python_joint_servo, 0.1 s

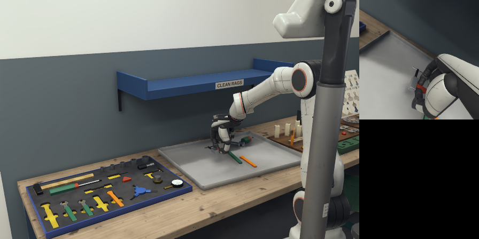R joints 6 7 111 -2 28 -14, 659 -38 864, 2 0 -100, 100 -6 2, 0, tips 24 51 154, 26 81 157, 9 64 89, -15 60 80, -31 60 72. Torso joints 343. Base. Camera -526 694 1436, 87 -39 -29, -41 -91 -1
arm.servo_j([0.113, 0.120, 1.937, -0.035, 0.490, -0.247])
arm.gripper.move(0.000)
arm.move_thumb(0.024, 0.051, 0.154)
arm.move_index(0.026, 0.081, 0.157)
arm.move_middle(0.009, 0.064, 0.089)
arm.move_ring(-0.015, 0.060, 0.080)
arm.move_little(-0.031, 0.060, 0.072)
torso.move(0.343)
base.move(0.000, 0.000, 0.000)

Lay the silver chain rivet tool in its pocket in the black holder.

arm.servo_j([0.020, 0.102, 1.955, -0.342, 0.504, 0.187])
arm.move_thumb(0.025, 0.062, 0.150)
arm.move_index(0.027, 0.071, 0.152)
arm.move_ring(-0.015, 0.061, 0.079)
arm.move_little(-0.030, 0.059, 0.072)
